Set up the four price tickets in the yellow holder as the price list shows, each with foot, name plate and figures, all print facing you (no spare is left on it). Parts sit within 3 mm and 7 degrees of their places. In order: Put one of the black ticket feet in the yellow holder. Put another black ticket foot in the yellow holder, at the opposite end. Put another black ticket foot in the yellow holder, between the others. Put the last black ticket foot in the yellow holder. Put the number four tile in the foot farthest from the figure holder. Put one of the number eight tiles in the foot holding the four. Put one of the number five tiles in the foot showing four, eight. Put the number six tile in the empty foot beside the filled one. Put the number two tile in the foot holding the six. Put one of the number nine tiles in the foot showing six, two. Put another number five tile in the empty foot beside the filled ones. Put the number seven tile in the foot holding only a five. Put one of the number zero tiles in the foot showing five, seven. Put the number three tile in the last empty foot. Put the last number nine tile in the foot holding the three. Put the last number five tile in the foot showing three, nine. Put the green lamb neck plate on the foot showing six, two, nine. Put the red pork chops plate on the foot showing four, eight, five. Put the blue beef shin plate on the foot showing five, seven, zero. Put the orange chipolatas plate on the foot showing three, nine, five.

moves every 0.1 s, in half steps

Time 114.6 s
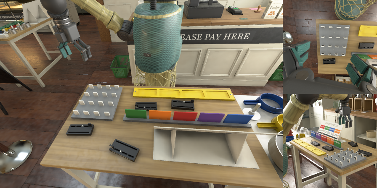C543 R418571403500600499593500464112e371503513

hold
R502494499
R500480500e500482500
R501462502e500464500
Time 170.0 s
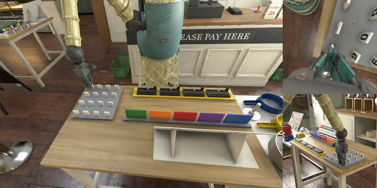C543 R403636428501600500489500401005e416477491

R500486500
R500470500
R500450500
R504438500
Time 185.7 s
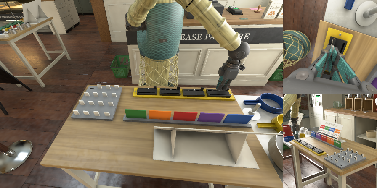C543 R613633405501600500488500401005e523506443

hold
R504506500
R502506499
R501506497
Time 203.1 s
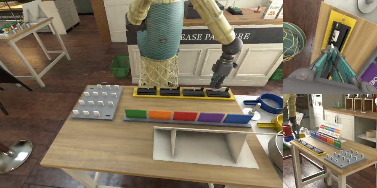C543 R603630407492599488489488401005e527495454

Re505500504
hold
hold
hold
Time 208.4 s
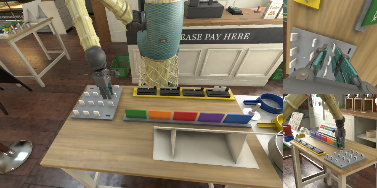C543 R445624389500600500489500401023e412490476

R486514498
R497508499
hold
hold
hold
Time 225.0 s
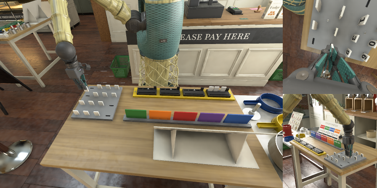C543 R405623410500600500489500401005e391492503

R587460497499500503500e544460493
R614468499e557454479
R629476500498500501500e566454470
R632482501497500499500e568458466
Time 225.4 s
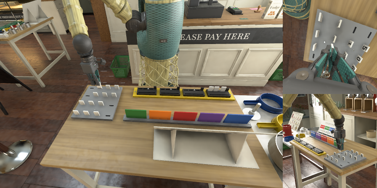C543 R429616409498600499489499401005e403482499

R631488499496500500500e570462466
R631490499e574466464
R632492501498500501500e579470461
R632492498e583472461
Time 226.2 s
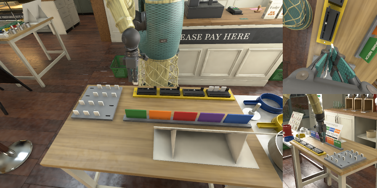C543 R485613410495600495490495401005e442469482

R632498498497500499500e597488469
R632500498497500499500e599494469
R632502498497500499500e600498470
R632504498497500499500e601502474
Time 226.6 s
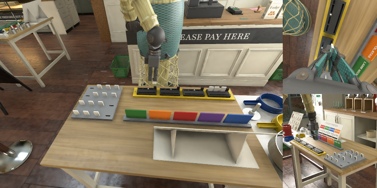C543 R514613410494600493490493401005e465466476

R632506498496500500500e601506477
R632506498e601510481
R632508498498500501500e602514483
R632510498498500501500e600518484
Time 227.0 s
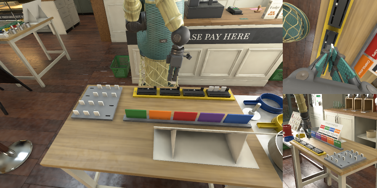C543 R542615410492599492490491401005e488468472

R632514498e601520485
R630516497497498499500e599524486
R619522499496498500500e593530487
R604528500e582532489
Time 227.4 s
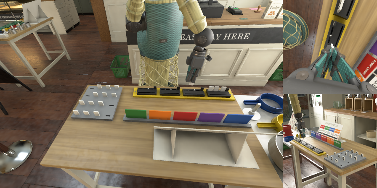C543 R568619410491599490491489401005e510474469

R574536499e562532485
R544540497e537530476
R520534499e516524478
R506524499e507514487
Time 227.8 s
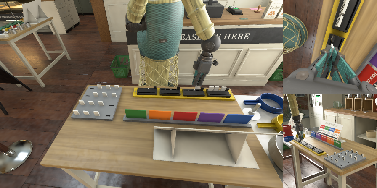C543 R577627410492599490491489401005e519480465

R500510500e504506495
R500502500e502502499
hold
hold
R500500500
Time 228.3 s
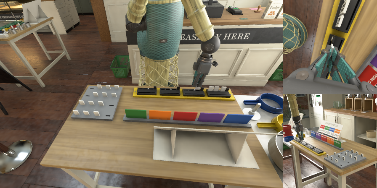C543 R577628410492599489491489401005e520481465

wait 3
R498500501
hold
hold
R500500500
hold
hold
R500500500498502501500
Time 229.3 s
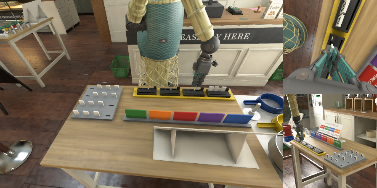C543 R577628410492599489491489401005e520481465

R503502501
R505504502e500504496
R504508503e493506488
R500510500e493508488
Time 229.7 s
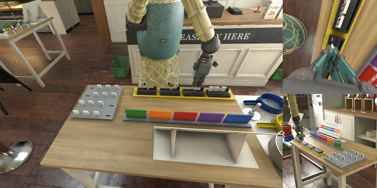C543 R577629410491599489490488401005e520482464

R500510500e498506492
R501510502e503506496
R500500500
hold
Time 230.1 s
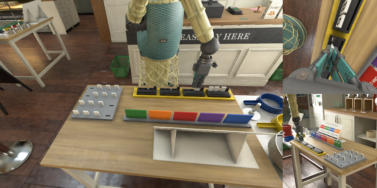C543 R577630410492599488490488401005e520482463

hold
hold
hold
hold
R508502507e501502497
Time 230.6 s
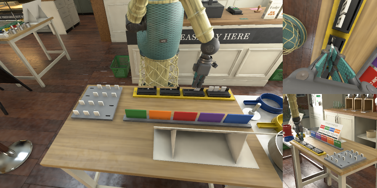C543 R577630410492599489490488401005e520482463

R514504509502500499500e494506489
R508506503508500494500e463516468
R498506496516500487500
R493508495518500486500
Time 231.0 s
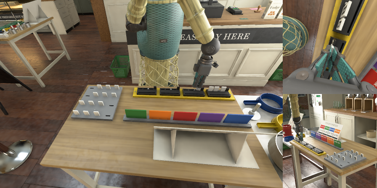C543 R579630410496600494489493401005e513485458

R493508495513500491500
hold
R500500500
hold
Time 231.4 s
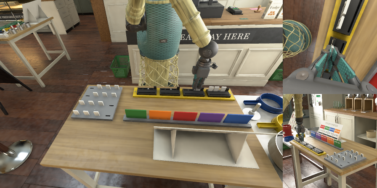C543 R578632409500600499489499401005e507488453

R498500501502500499500
hold
R500500500
R500502500
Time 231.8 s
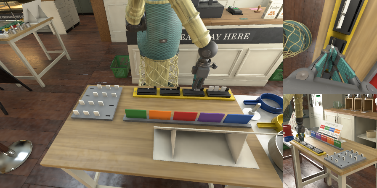C543 R577632409500600500489500401005e506488452

R501506502
R500510500
R500510500500500500514
hold
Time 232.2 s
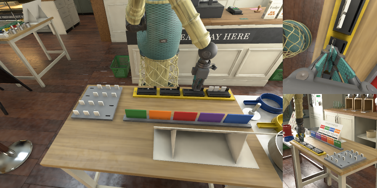C543 R577633409500600500489500401008e507489452

hold
hold
hold
hold
R500486500
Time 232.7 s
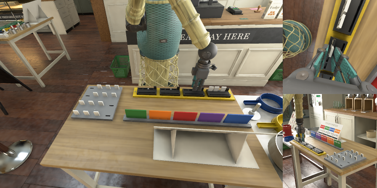C543 R577634409500600500489500401020e507489452

R500472500
R492458502e490472523
R478454505500500500503e489462535
R446462508e466460534
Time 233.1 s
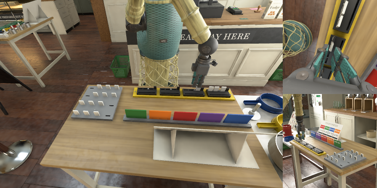C543 R575626410500600500489500401020e505484457

R414474513e439464525
R388482516e419466522
R380486518e411468524
R377488519e408472528
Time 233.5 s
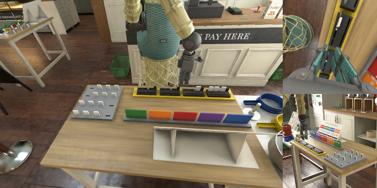C543 R553621413501600500489500401023e489476462

R378490521e409476530
R377490519e410478531
R377492519e411482533
R377494519e410486536
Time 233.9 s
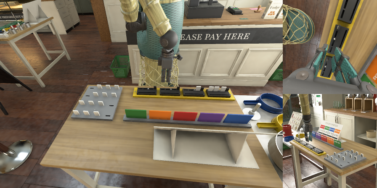C543 R527619417501600500489500401023e468471469

R376494518e410490538
R376494518e410492543
R377496519e411496545
R377496519e412500548
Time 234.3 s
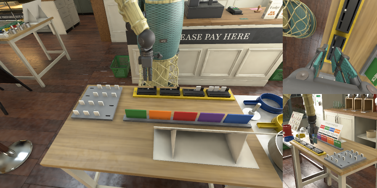C543 R500619421501600500489500401023e447470478

R376496518e414502552
R374498519e413506554
R375500520e414508556
R375500520e420512558
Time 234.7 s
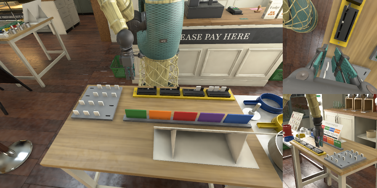C543 R474618425501600500489500401023e427471490

R376500518e423514561
R376502518e426518561
R378504517e432520560
R387504517e443520555
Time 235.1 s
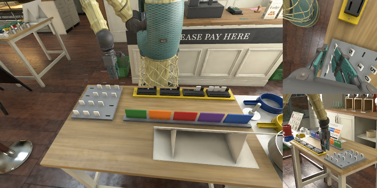C543 R447619429502600500489500401023e409476504

R401506514502502504500e453520545
R421510512e467516531
R438512507e478514518
R463514503
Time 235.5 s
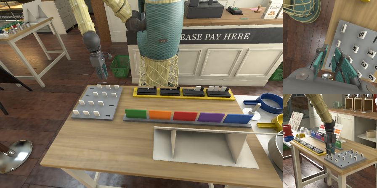C543 R430622432501600500489500401023e399480513

R487514500
R497508499
hold
hold
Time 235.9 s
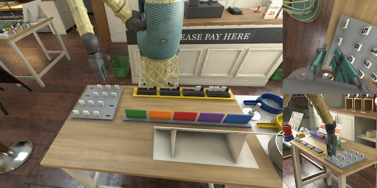C543 R428624432500600500488500401023e399480512

R507502492
R515506481
R522516468
R525524462e510514445
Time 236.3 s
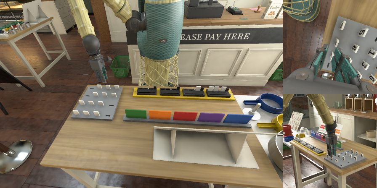C543 R430625428500600501488501401023e401481506

R519536472e504518448
R510542488
R504538498
R503528501
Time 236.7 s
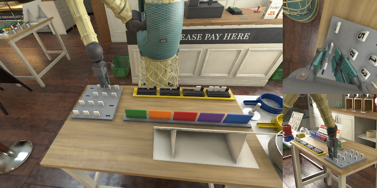C543 R433634425500600501488501401023e403484496

R501518502
R500512500
hold
hold
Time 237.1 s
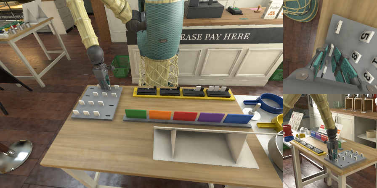C543 R433637425500600501488501401023e404485493

R501500502500500500477
R501500502
hold
hold
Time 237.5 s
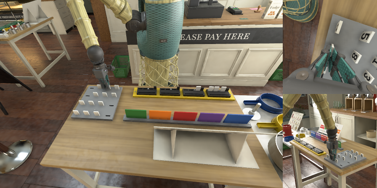C543 R433637425500600501488501401005e404485493

hold
hold
R500488500
R500474500e491496525
R502454499e489490540
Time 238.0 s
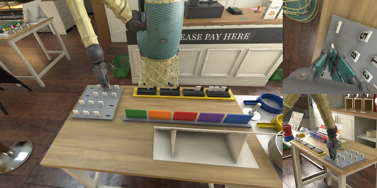C543 R433634425500600501488501401005e403484496

R504440500e495482546
R524438499
R549446495
R585462489499500503500e551468485
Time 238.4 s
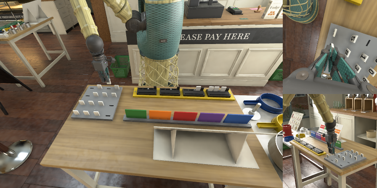C543 R438622424500600500488500401005e405479502

R612474486496498502500e569466464
R627484488496498502500e583466452
R629488487e588470447
R629494487497500499500e592476447
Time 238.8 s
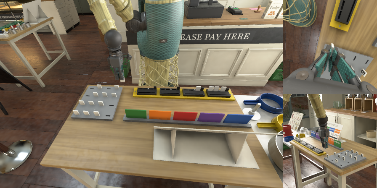C543 R463617422497600498489498401005e424472492

R629498487496500500500e595480448
R631500488496500500500e600486450
R632502485496500500500e602490453
R630504486e604494457
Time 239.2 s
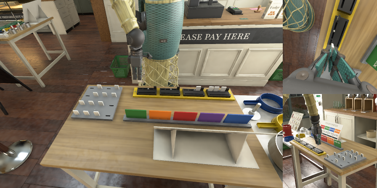C543 R491617419496600496489495401005e447468482

R630504486497500499500e606498460
R630506486496500500500e607502462
R630508486496500500500e606506465
R630510486496500500500e606510469
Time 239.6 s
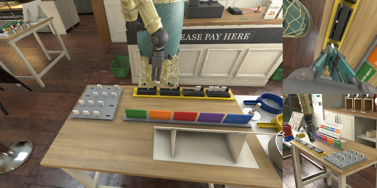C543 R519619416494600493489493401005e471467474

R629512484e605516472
R628514485496498502500e604520475
R628514485e608522482
R620516487496500500500e620518496
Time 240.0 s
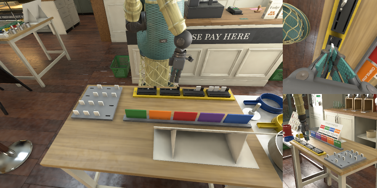C543 R546621413492599492490491401005e495471469

R606518487e609520501
R583520490497500499500e581522496
R562522493497500499500e554524492
R533520494e532516492
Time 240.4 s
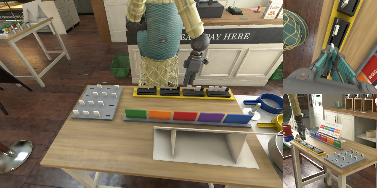C543 R565626411492599490490489401005e514476468

R512516498e517510493
R502508499
R500504500
hold
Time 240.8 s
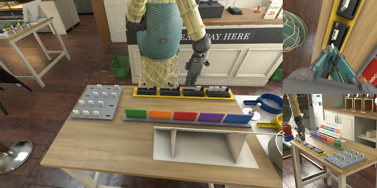C543 R567628411492599489490488401005e516477467

hold
R501502502
R503506501
R503510501499500503500
R503512501
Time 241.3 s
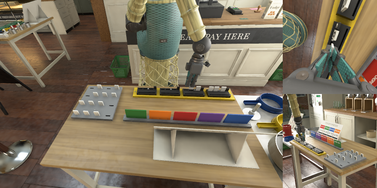C543 R567629411492599489490488401005e518478467

R501510502
R500510500
R500510500
R500512500
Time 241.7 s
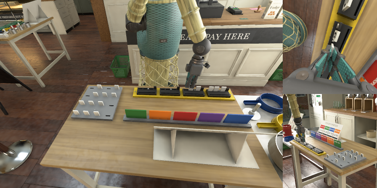C543 R567631411491599489490488401005e520479467

R500500500
hold
hold
hold
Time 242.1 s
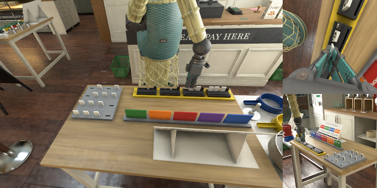C543 R567631411491599489490488401005e520479467

hold
hold
R507502505e497502495
R512504510502500499500e489506488
R509506504510500493500
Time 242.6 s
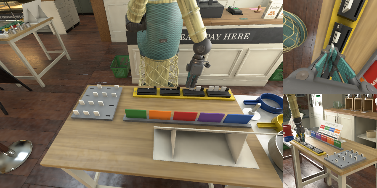C543 R568631412491599488489488401005e519479467

R500508500518500486500
R495510496518498486500
R494510497513498491500
R500506500507500496500
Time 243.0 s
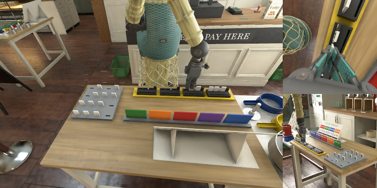C543 R567632410499600499489499401005e506483457

R501500502
hold
hold
R501502502
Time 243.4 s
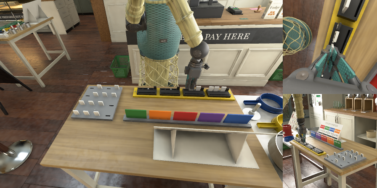C543 R567632410499600499489499401005e505484456

R501506502
R502508499
R502506499502500499514
hold
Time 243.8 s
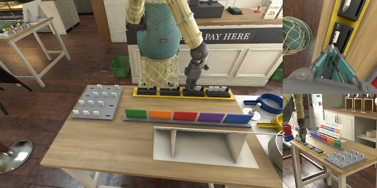C543 R568634410499600500489500401010e505485455

R500500500
hold
hold
hold
R500486500
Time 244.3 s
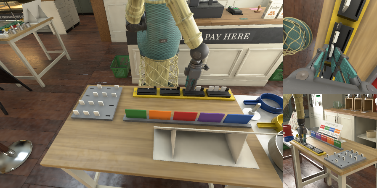C543 R568634410500600500489500401020e505485455

R496468500500500500503
R477450499e459474517
R452444496e438470519
R416450490e416468521
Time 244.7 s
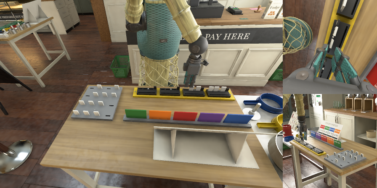C543 R563625410500600500489500401023e497480459

R386464490e400472521
R372474488e394478522
R367482488e396486521
R366486487e398490522
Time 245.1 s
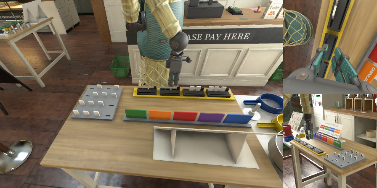C543 R536618407500600500489500401023e475475463

R366490487e399494523
R366492487e402500524
R366494487e403502526
R367498488e407506529
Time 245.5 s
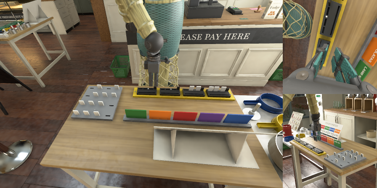C543 R508617404501600500489500401023e452475469

R367500488e409510530
R366500487e410514531
R366500485e413516532
R366502487501500502500e416520533
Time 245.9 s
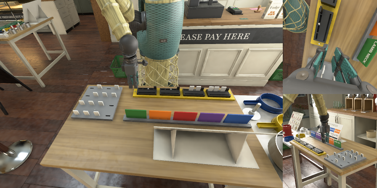C543 R479617402501600500489500401023e431478475

R366502487e419522536
R366504487e423526534
R366506487e426530535
R366508487e429532533
